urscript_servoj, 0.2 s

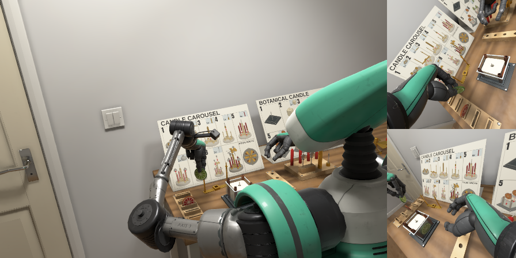R joints 51 40 -26 90 85 -63 28, 597 -131 993, -14 76 -64, 98 18 1, 24, tips 15 27 124, 24 66 126, 7 67 125, -10 40 66, -22 39 60. L joints 76 42 -48 91 70 -79 3, 603 162 1013, 1 0 -100, -82 58 -1, 0, tips 15 -38 125, 25 -53 126, 7 -55 126, -10 -40 61, -21 -40 56. Torso joints 226. Base. Camera -393 475 1561, 89 -27 -35, -32 -94 -9
servoj([0.8898, 0.7000, -0.4562, 1.5762, 1.4844, -1.1048, 0.4890]) # right
rq_move(190) # right
set_thumb([0.015, 0.027, 0.124]) # right
set_index([0.024, 0.066, 0.126]) # right
set_middle([0.007, 0.067, 0.125]) # right
set_ring([-0.010, 0.040, 0.066]) # right
set_little([-0.022, 0.039, 0.060]) # right
servoj([1.3286, 0.7314, -0.8380, 1.5870, 1.2187, -1.3714, 0.0572]) # left
rq_move(254) # left
set_thumb([0.015, -0.038, 0.125]) # left
set_index([0.025, -0.053, 0.126]) # left
set_middle([0.007, -0.055, 0.126]) # left
set_ring([-0.010, -0.040, 0.061]) # left
set_little([-0.021, -0.040, 0.056]) # left
set_torso([0.226])
set_base([0.000, 0.000, 0.0000])

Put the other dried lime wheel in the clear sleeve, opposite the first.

servoj([0.8880, 0.6995, -0.4564, 1.5747, 1.4847, -1.1037, 0.4869]) # right
set_ring([-0.010, 0.041, 0.066]) # right
set_little([-0.021, 0.039, 0.059]) # right
servoj([1.3467, 0.6975, -0.8328, 1.5512, 1.3223, -1.3905, -0.1043]) # left
rq_move(255) # left
set_thumb([0.016, -0.046, 0.123]) # left
set_index([0.024, -0.049, 0.125]) # left
set_middle([0.006, -0.052, 0.125]) # left
set_little([-0.020, -0.040, 0.056]) # left
set_base([0.000, 0.000, -0.0003])
